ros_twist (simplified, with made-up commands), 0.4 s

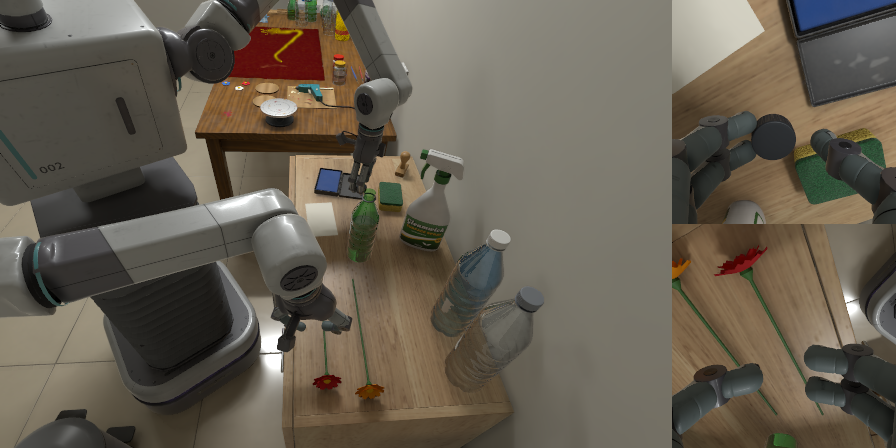R 588 187 102, 0 19 -98, -80 -58 -11, 26, tips 0 -22 129, 12 21 131, -12 21 131. L 323 532 87, 0 0 -100, -44 90 0, 38, tips 0 28 145, 12 -27 147, -12 -27 146. Camera 813 11 658, -52 46 -72, 61 79 7

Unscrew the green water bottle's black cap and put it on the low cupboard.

right_twist: {linear: {x: 0.048, y: -0.021, z: -0.062}, angular: {x: -0.03, y: -0.61, z: 0.62}}
right_gripper: {position: 0.026}
right_thumb: {thumb_x: 0.000, thumb_y: 0.000, thumb_z: 0.000}
right_index: {index_x: 0.000, index_y: 0.000, index_z: 0.000}
right_middle: {middle_x: 0.000, middle_y: 0.000, middle_z: 0.000}
left_twist: {linear: {x: 0.000, y: 0.000, z: 0.000}, angular: {x: 0.00, y: 0.00, z: 0.00}}
left_gripper: {position: 0.038}
left_thumb: {thumb_x: 0.000, thumb_y: 0.000, thumb_z: 0.000}
left_index: {index_x: 0.000, index_y: 0.000, index_z: 0.000}
left_middle: {middle_x: 0.000, middle_y: 0.001, middle_z: 0.002}
